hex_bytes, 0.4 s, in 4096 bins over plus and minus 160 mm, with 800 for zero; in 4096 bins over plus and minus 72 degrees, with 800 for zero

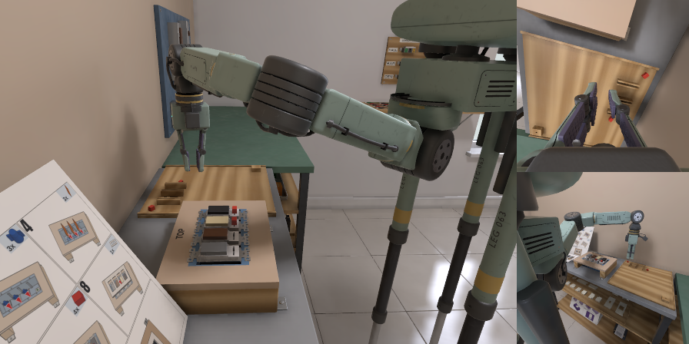R -157 284 771, 1 100 0, -95 1 -30, 19. Base. Camera 405, 1 37 93, 100 -2 0

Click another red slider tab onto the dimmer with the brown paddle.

3118CD9107FC7FD372D71800800800
